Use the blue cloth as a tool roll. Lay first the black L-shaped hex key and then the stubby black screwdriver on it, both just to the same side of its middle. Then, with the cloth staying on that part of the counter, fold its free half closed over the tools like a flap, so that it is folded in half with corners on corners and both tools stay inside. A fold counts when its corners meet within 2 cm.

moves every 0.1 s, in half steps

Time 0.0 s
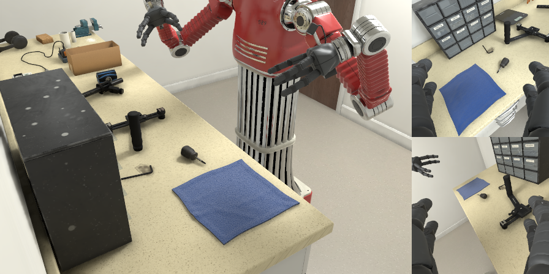C532 R453600593519526405406533490126t518426647i518574647m482574647r482426647e460647699 L542597472411544492504525597126t518574647i518426647m482426647r482574647e624635517

R501498502 L501498502
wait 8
L496500500
L469512499502496499500t500496500i500504500m500504500r500496500
L438526501505492497500t500493500i500508500m500508500r500492500
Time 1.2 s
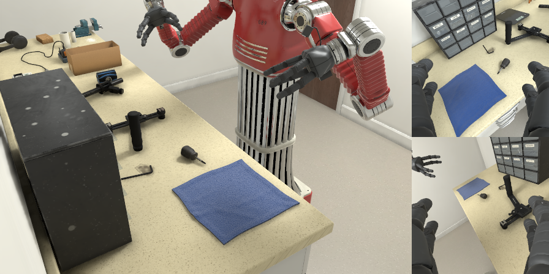C532 R453600593519526405406533490126t518426647i518574647m482574647r482426647e460647699 L537599471411545491503524597126t518571647i518429647m482429647r482571647e624635517

L418536502507488496500t500490500i500510500m500510500r500490500
L409540500507488496500t500490500i500510500m500510500r500490500
L405542500509488495500t500491500i500510500m500510500r500490500
L403544501509488495500t500494500i500510500m500510500r500490500
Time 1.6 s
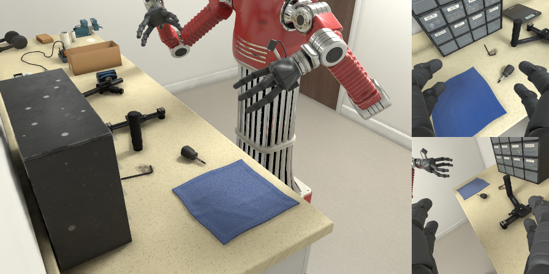C532 R453600593519526405406533491126t518426647i518574647m482574647r482426647e460647699 L518608471414550487495518598101t518559647i518442647m482442647r482558647e621633514

L406542502507486496500t500495500i500511500m500511500r500489500e468488477
L408542501507486496500t500494500i500511500m500511500r500489500e456492477
L403542501508486498500t500493500i500511498m500511498r500489498e443498478
L403542501508488498500t500492500i500511493m500511493r500489493e432506482
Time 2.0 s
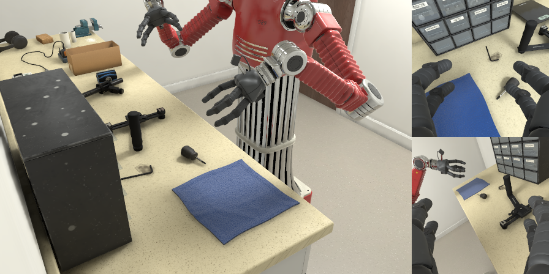C532 R453600593519526405406533491126t518426647i518574647m482574647r482426647e460647699 L497618471417553482486513598080t518551647i518455646m482455646r482545646e612630508

L403544501508488498500t500492500i500511489m500511489r500489489e420518489
L405544500508486498500t500492497i500511486m500511486r500489486e412524496
L403546501510486497500t500492493i500510490m500510490r500490490e406526502
L403546501510488497500t500492490i500510495m500510495r500490495e403526508
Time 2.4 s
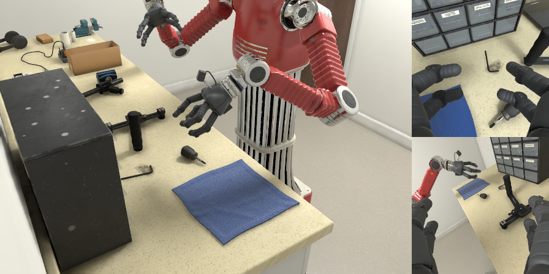C532 R453600593519526405406533491126t518426647i518574647m482574647r482426647e460647699 L477629471421557478478507597054t518540642i518470631m482470631r482530631e594634507

L405546500508488498500t500491488i500510499m500510499r500490499e407524515
L407548499508486498500t500490491i500505500m500505500r500495500e407520519
L410550497508486498500t500491495i500505500m500505500r500495500e411516522
L416554496508488498500t500492498i500505500m500505500r500496500e419514524
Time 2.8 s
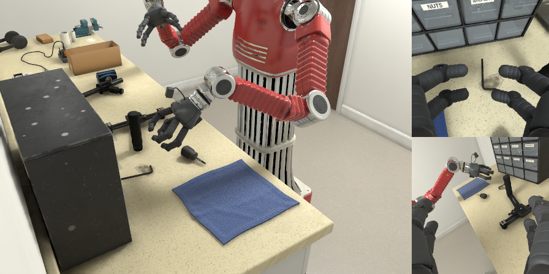C532 R453600593519526405406533491126t518426647i518574647m482574647r482426647e460647699 L458640470424560475469501595034t518528632i518478631m482478631r482522631e575638510

L433552493t500492499e439510522
L451548492e458508520
R503496501 L476528495t500496500
L493508500t500497500
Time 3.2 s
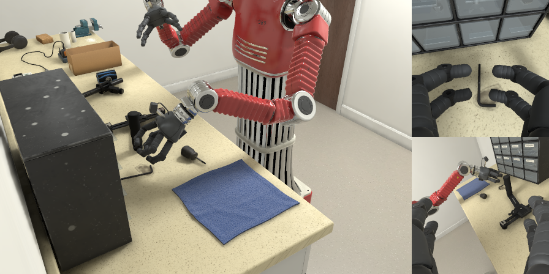C532 R453600593519526405406533490126t518426647i518574647m482574647r482426647e460647699 L449648468425561474468500595024t518521631i518481631m482481631r482520631e565639514

Lt500499499i500504498m500504498r500495498
Li500499500m500499500r500499500
Lt500499500i500499500m500499500
hold
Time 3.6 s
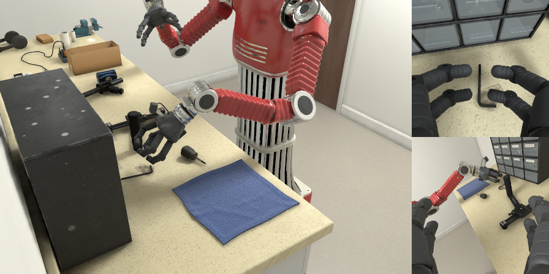C532 R453600593519526405406533490126t518426647i518574647m482574647r482426647e460647699 L449648468425561474467500595022t518520630i518482630m482482630r482518631e565639514

L503496501
L504494502r500501500
hold
hold
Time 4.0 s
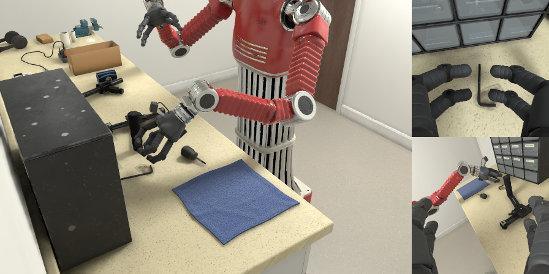C532 R453600593519526405406533490126t518426647i518574647m482574647r482426647e460647699 L449648469425561474467500595022t518519631i518481630m482481630r482519631e565640514

hold
L483524491t500499500i500501500m500501500r500499500
L466550485
L464558486501502502500
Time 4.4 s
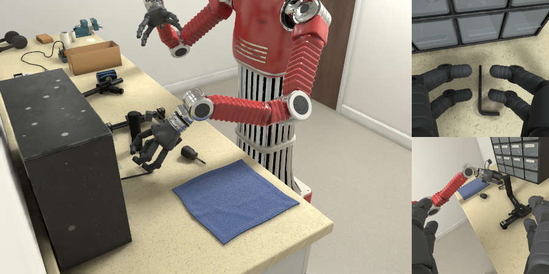C532 R453600593519526405406533490126t518426647i518574647m482574647r482426647e460647699 L446654467425561474467500595020t518518631i518482630m482482630r482518631e562640515

L473550490
L485544495
L494532497
L498518501
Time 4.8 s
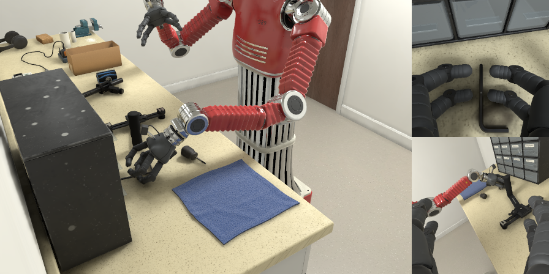C532 R453600593519526405406533490126t518426647i518574647m482574647r482426647e460647699 L441663465424560475468500595020t518518631i518482630m482482630r482518630e558640517

hold
hold
Lt500499500i500502500m500501501r500499501
Lt500495500i500505500m500504501r500496501
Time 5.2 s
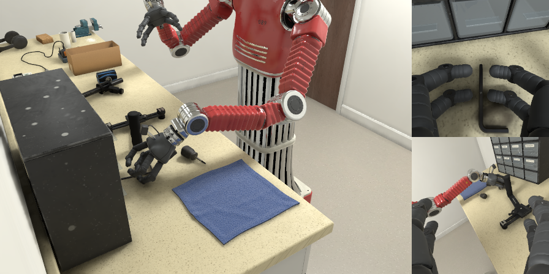C532 R453600593519526405406533490126t518426647i518574647m482574647r482426647e460647699 L441663465424560475468500595018t518518631i518483630m482483630r482517630e558640517

hold
L503510501t500496500i500505500m500505500r500495500
Lt500497500i500505500m500505500r500495500
Lt500497500i500505500m500505500r500495500
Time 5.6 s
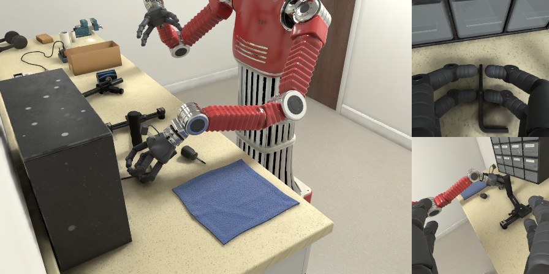C532 R453600593519526405406533490126t518426647i518574647m482574647r482426647e460647699 L441663465424560475468500595007t518512631i518489631m482488630r482512630e558640517

Lt500497500i500505500m500504501r500496501
Lt500496500i500505500m500504501r500496501
Lt500496500i500505500m500504501r500496501
Lt500496500m500505500r500495500
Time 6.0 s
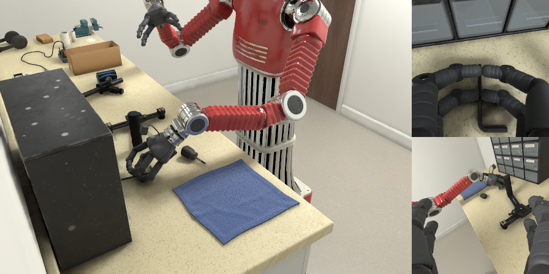C532 R453600593519526405406533490126t518426647i518574647m482574647r482426647e460647699 L441663465424560475468500595000t518508631i518494631m482491631r482509631e558640517

L503508501t500496500m500505500r500495500
L501500502t500499498i500503497m500503498r500497498
L500490500
L500476500
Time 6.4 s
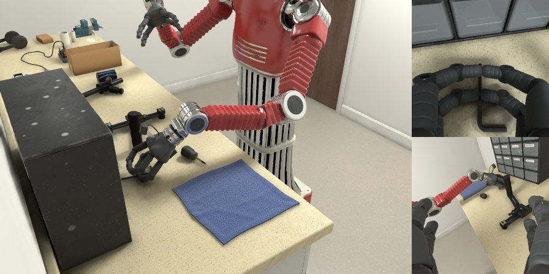C532 R453600593519526405406533490126t518426647i518574647m482574647r482426647e460647699 L441662465425561475468500595000t518508630i518495630m482491631r482508631e558640517

L501460502i500503499e496494498
L504450502e495492496
L501448502
L502464499
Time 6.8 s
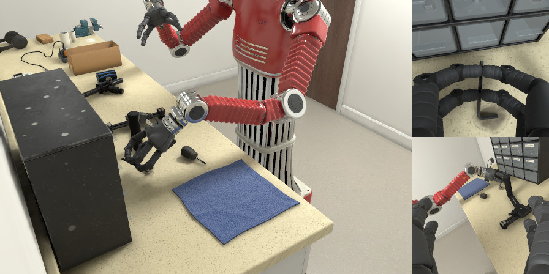C532 R453600593519526405406533490126t518426647i518574647m482574647r482426647e460647699 L441653465424560475468500595000t518508630i518495630m482492630r482508630e557638516

hold
hold
hold
L543490494500496500500
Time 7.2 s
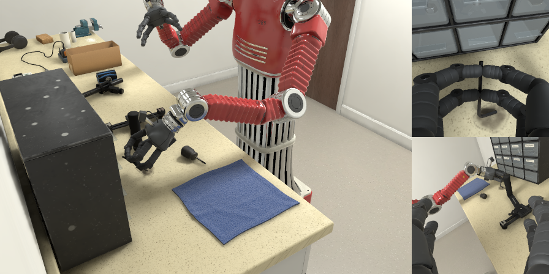C532 R453600593519526405406533490126t518426647i518574647m482574647r482426647e460647699 L442652465424560475468500595000t518508630i518495630m482492630r482508630e557637515

L584482486500490500500
L609480480500488500500
L611480479500488500500e594514487
L611484479500488500500e594510491
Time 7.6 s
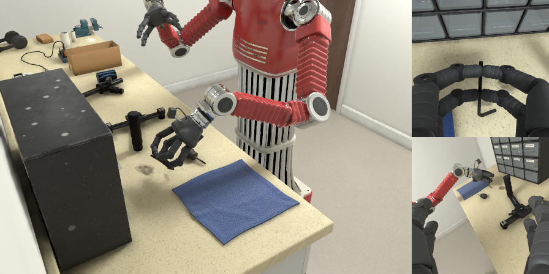C532 R453600593519526405406533490126t518426647i518574647m482574647r482426647e459647699 L462649461427560469461500592000t518508630i518495630m482492630r482508630e575640512

L612488481500488500500e598504494
L615492479500490500500e601498499
L613498480500490500500
L613506480502488499500
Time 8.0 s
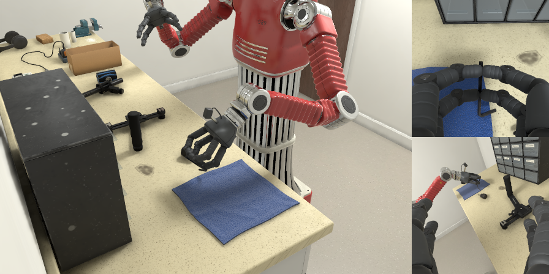C532 R453600593519526405406533490126t518426647i518574647m482574647r482426647e460646699 L488648456429560462452500588000t518508630i518495630m482492630r482508630e597641512

L612512481501488497500
L609516480500488500500e592494523
L600522481500488500500i500502499e580500530
L581532485e564502530
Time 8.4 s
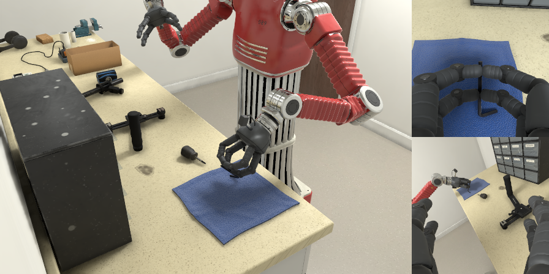C532 R453600593519526405406533490126t518426647i518574647m482574647r482426647e460647699 L510653452433560456445500584000t518508630i518495630m482491631r482508630e617639516

L557536490499496498500
L534540494t500499499
L512534497
L502522499
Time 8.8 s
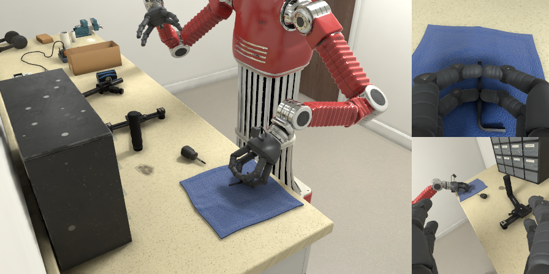C532 R453600593519526405406533490126t518426647i518574647m482574647r482426647e460647699 L516661451434560456444500583000t518508630i518495630m482491631r482508630e623641520

hold
L501498502
hold
hold
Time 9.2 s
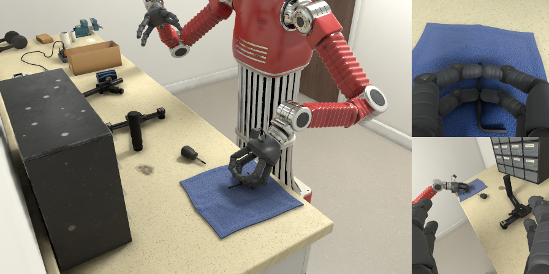C532 R453600593519526405406533490126t518426647i518574647m482574647r482426647e460647699 L516661451434560455444500583000t518508630i518495630m482491631r482508630e623641521

L500482500
L500466500500502500500t500505501i500495501m500497500r500504501
L497454506500510500500t500517504i500481503m500484503r500516503
L489452513500520500500t500524504i500473503m500476503r500524503
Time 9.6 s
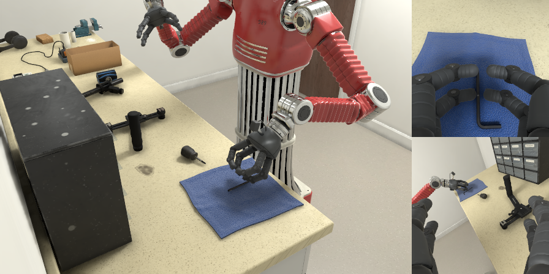C532 R453600593519526405406533490126t518426647i518574647m482574647r482426647e460647699 L515654452432560459449501586018t518519633i518485632m482483632r482516632e623638519

L482458517502530499500t500519502i500476502m500479502r500522502e501466474
L478466522502536499500
L476470526502538499500r500506500
L473474530502538499500
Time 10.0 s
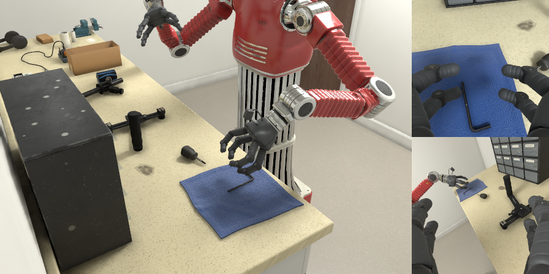C532 R453600593519526405406533490126t518426647i518574647m482574647r482426647e459647699 L510648457424562478472500596051t518534634i518466634m482467633r482534633e623631513

L471476531500538500500
L470478529499538498500
L471480531501538497500
L470484532502538499500
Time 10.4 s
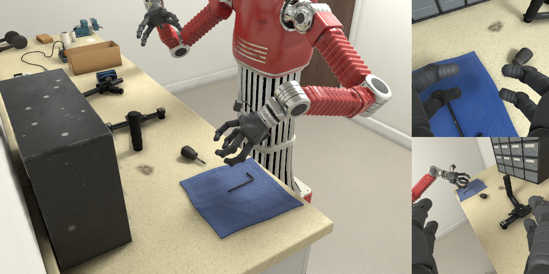C532 R453600593519526405406533490126t518426647i518574647m482574647r482426647e459647699 L504644463422563497497500600052t518534634i518466634m482466633r482534633e617627508

L471486533500538500500
L469490534499538498500
L469494534499538498500
L469496534499538498500
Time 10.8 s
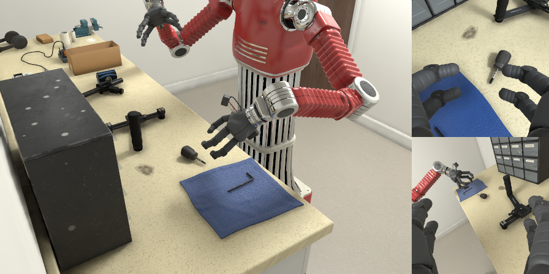C532 R453600593519526405406533491126t518426647i518574647m482574647r482426647e459647699 L497642471425563519525500597052t518534634i518466634m482466633r482534633e607627505

L469500534501538497500
L471502533501538497500
L471504533499538498500
L471506533500536500500
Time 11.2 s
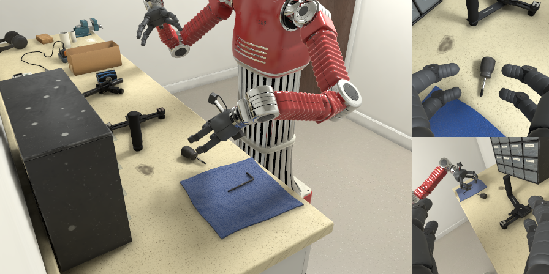C532 R453600593519526405406533491126t518426647i518574647m482574647r482426647e459647699 L491643479434565539551500586052t518534634i518466634m482466633r482534633e594627503

L467506535500532500500
L469506534499524498500
L480502521497512499500
hold
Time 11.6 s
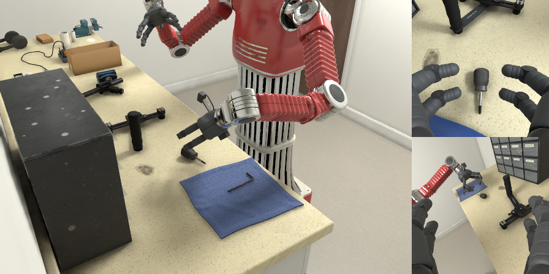C532 R453600593519526405406533490126t518426647i518574647m482574647r482426647e459647699 L485645485443565549566500576052t518534634i518466634m482466633r482534633e583627503

L503498501500500500500
L503498501
L498502504
L487518514500502500500
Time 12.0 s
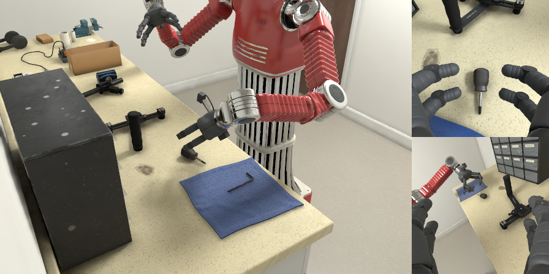C532 R453600593519526405406533490126t518426647i518574647m482574647r482426647e459647699 L485646486443565550566500576052t518534634i518466634m482466633r482534633e583628503

L477538527500504500500
L475552529500506500500
L482554520e482528517
L490548511500502500500
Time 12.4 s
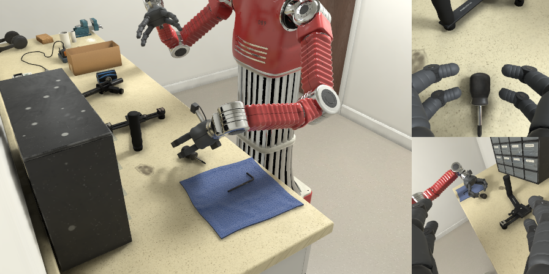C532 R453600593519526405406533490126t518426647i518574647m482574647r482426647e459647699 L480657491444565552568500573052t518534634i518466634m482466633r482534633e580632506

L497540506
L501522502
hold
hold
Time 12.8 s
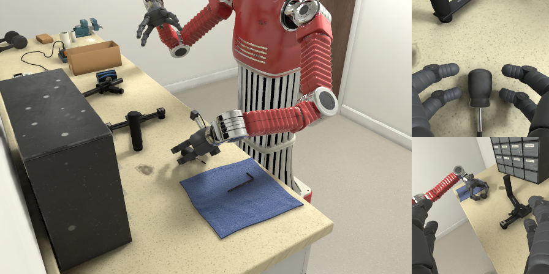C532 R453600593519526405406533490126t518426647i518574647m482574647r482426647e459647699 L480662491445565552568500573052t518534634i518466634m482466633r482534633e579634507

hold
Lt500496497i500503497m500503497r500496497
Lt500493497i500507497m500507497r500493497
Lt500490498i500510498m500509498r500490498
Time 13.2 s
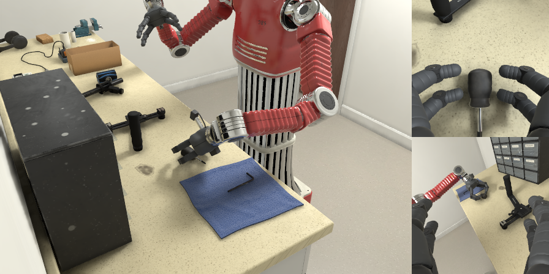C532 R453600593519526405406533490126t518426647i518574647m482574647r482426647e459647699 L480662491445565552568500573042t518528631i518470631m482471631r482529631e579634507

Lt500492499i500511499m500511499r500489499
Lt500493500i500505500m500505500r500495500
Li500505500m500505500r500495500
Lt500499500i500504500m500499500r500496500
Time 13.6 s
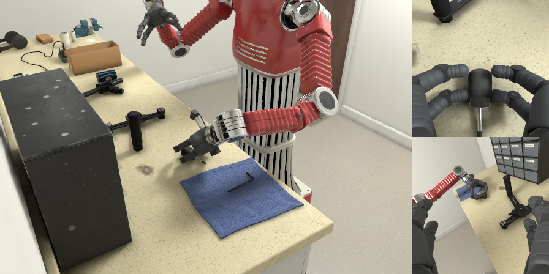C532 R453600593519526405406533490126t518426647i518574647m482574647r482426647e459647699 L480662491445565552568500573025t518520631i518479631m482477631r482522631e579634507

Lt500499500r500500501
Lt500503500i500501500m500501500r500499500
Lt500499498i500506497m500508497r500493497
Lt500493496i500513493m500516493r500486493
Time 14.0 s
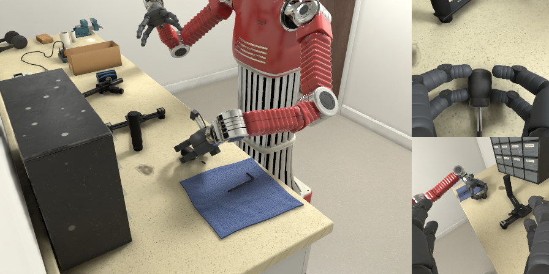C532 R453600593519526405406533490126t518426647i518574647m482574647r482426647e459647699 L480662491445565552568500573021t518520630i518484629m482477631r482521631e579634507

Lt500488494i500518490m500521489r500480489
Lt500492496i500512494r500481490
Lt500498499i500503499m500518491r500483491
L501488502t500507505i500485508m500505500r500497500
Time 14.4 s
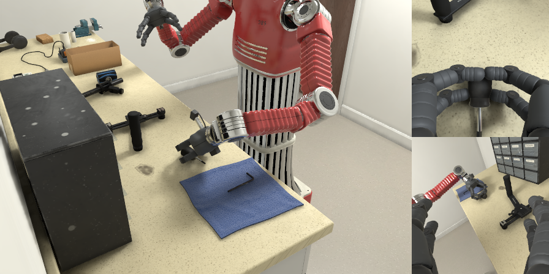C532 R453600593519526405406533490126t518426647i518574647m482574647r482426647e459647699 L480662491445565552568500573000t518511625i518497622m482478631r482521630e579634507

L501470502t500507505i500485508
L501450502m500506499
L503434501m500506498r500496499
L502442499m500507498r500495499
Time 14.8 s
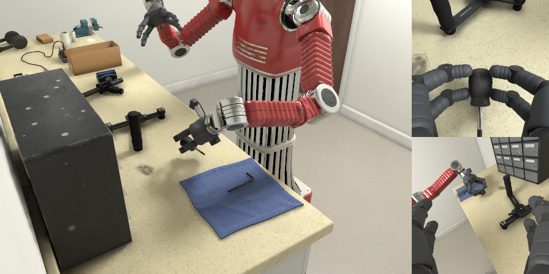C532 R453600593519526405406533490126t518426647i518574647m482574647r482426647e459647699 L480651491445565552568500573020t518518630i518482630m482479632r482521632e579631505

L500468500m500507497
L501492502r500494498
Lm500508496
Lr500493497
L504494491501492502500r500492497
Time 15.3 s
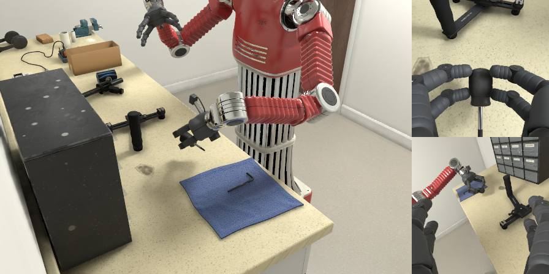C532 R453600593519526405406533490126t518426647i518574647m482574647r482426647e459647699 L480649491445565552568500573020t518518630i518482630m482479632r482522632e579630505

L510488473500476500500m500509495
L519484461500466500500r500491496
L521484457500462500500m500510494
L519486457500462500500r500490496
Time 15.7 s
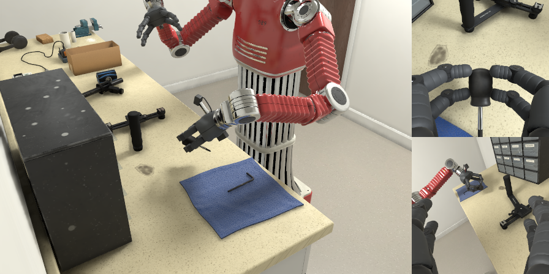C532 R453600593519526405406533490126t518426647i518574647m482574647r482426647e459647699 L482647484435565539551500586020t518518630i518482630m482479632r482521632e587630504

L519486457498462501500m500511494
L519488454498460501500r500489495e541502504
L520490456500462500500m500512494
L519494457500462500500r500488495
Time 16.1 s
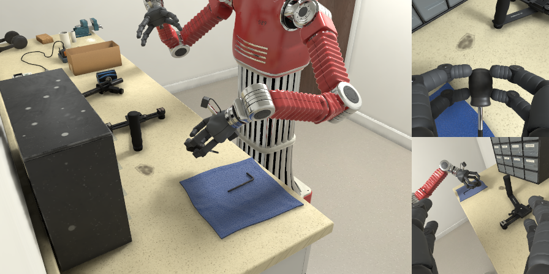C532 R453600593519526405406533490126t518426647i518574647m482574647r482426647e459647699 L486645473426565519525500597020t518518630i518482630m482479632r482521632e596630504

L519498454500462500500m500513493
L520502456500462500500r500487494
L520504456500462500500
L520510458498462501500m500514492
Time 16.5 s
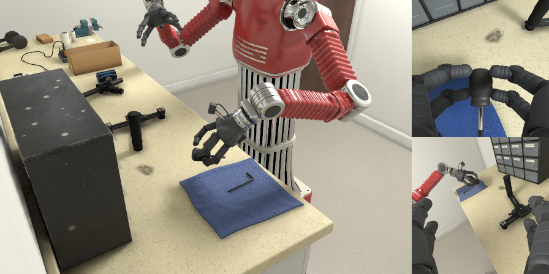C532 R453600593519526405406533490126t518426647i518574647m482574647r482426647e459647699 L490646463424565498496500600020t518518630i518482630m482479632r482521632e602629505

L520512458498462501500r500486493
L520516458500462500500m500515492e514510508
L520518458500462500500m500515491r500485493e508514509
L516526468500464500500e504518511
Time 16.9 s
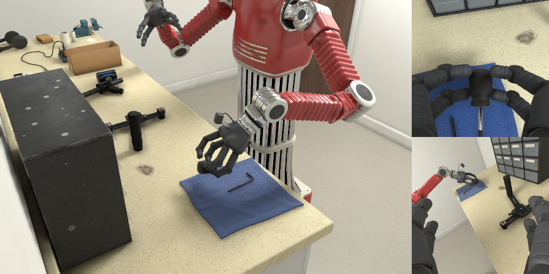C532 R453600593519526405406533490126t518426647i518574647m482574647r482426647e459647699 L494650453428565477469500595020t518518630i518482630m482479632r482521632e606630506

L513532474500468500500m500516491r500484492
L510538485500478500500
L504538495m500517490
L502530499r500483491
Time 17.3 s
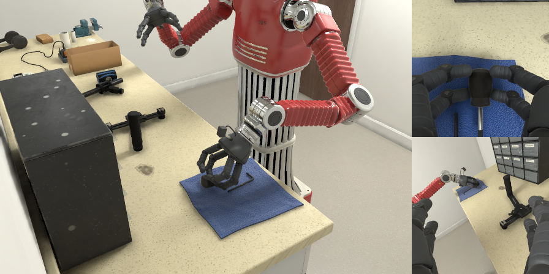C532 R453600593519526405406533490126t518426647i518574647m482574647r482426647e459647699 L495658449432565465454500589020t518518630i518482630m482479632r482521631e606634509

hold
Lm500518489r500482491
hold
Lm500519488r500481490
Lt500504500i500495500m500515489r500485491
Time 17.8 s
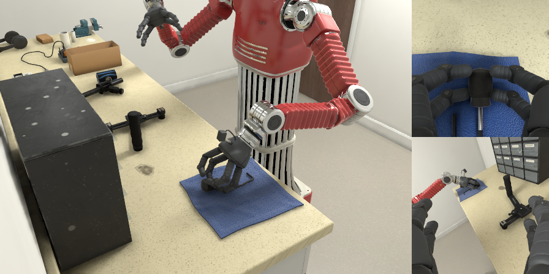C532 R453600593519526405406533490126t518426647i518574647m482574647r482426647e459647699 L496660449432565465454500589020t518518630i518482630m482479631r482521631e606635509

Lt500508500i500492500m500511490r500489491
Lt500511501i500489500m500507491r500494492
Lt500509501i500491500m500504492r500497493
Lm500503495r500498496
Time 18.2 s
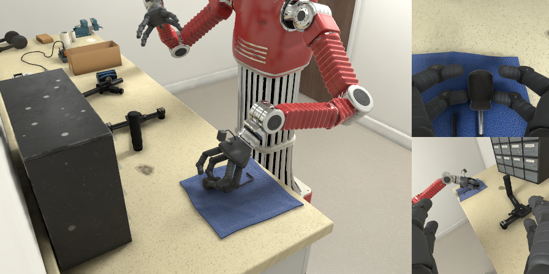C532 R453600593519526405406533490126t518426647i518574647m482574647r482426647e459647699 L496660449432565465454500589043t518530631i518471631m482478626r482522626e606635509

Lt500502500m500501497r500499498
L501490502m500500499r500501500
L501474502t500500499m500498501r500502501
L501454502m500496503r500505502
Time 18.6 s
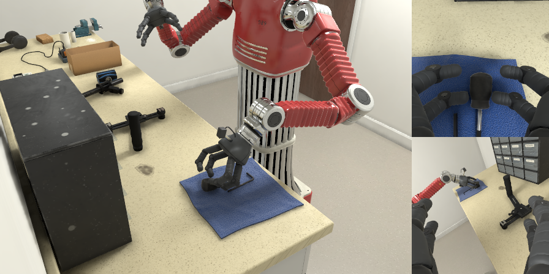C532 R453600593519526405406533490126t518426647i518574647m482574647r482426647e459647699 L495657449432565465454500589046t518531631i518469631m482477625r482523626e606634509

L503436501m500493505r500507504
L515424498m500493504r500506504
L539418491m500495503r500504503e525464488
L567436484501500502500r500502501
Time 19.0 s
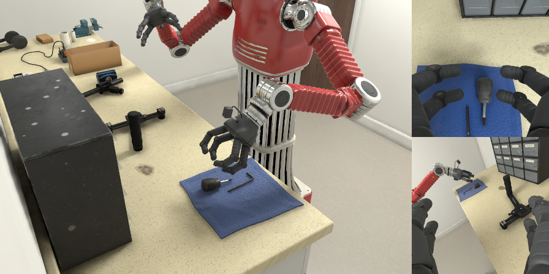C532 R453600593519526405406533490126t518426647i518574647m482574647r482426647e459647699 L501641448432565465454500589046t518531630i518469631m482470630r482530631e609628506

L592468479
L603488477501500502500e581476520
L609498476504500502500e572498532
L610510475504500502500e557520538
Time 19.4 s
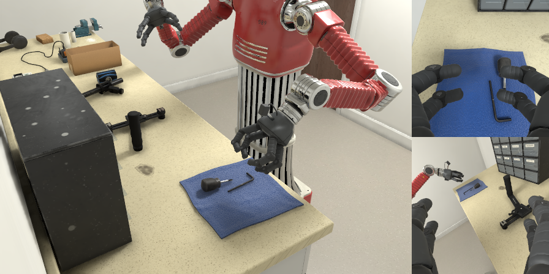C532 R453600593519526405406533490126t518426647i518574647m482574647r482426647e460647699 L520639443431564466454498589046t518531630i518469631m482469631r482531631e624623510

L609518473
L609522473503500501500
L606526475503500501500
L600528477
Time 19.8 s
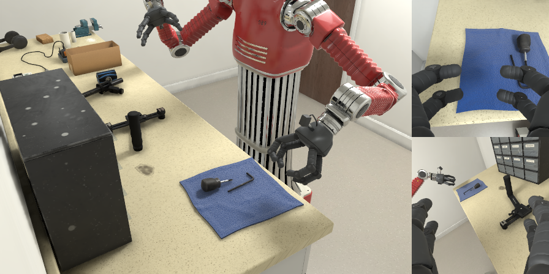C532 R453600593519526405406533490126t518426647i518574647m482574647r482426647e459647699 L545644437430564467454496589046t518531630i518469631m482469631r482531631e633629518

L591528477501498502500
L564518483
L531508494
R500498500
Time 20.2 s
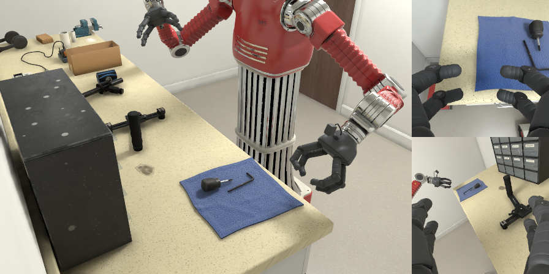C532 R453600593519526405406533490126t518426647i518574647m482574647r482426647e459647699 L556648435430563467454495589046t518531630i518469631m482469631r482531631e636632523

hold
hold
hold
L485524490t500497500i500502500m500502500r500498500
L468550481t500493500i500505500m500505500r500495500
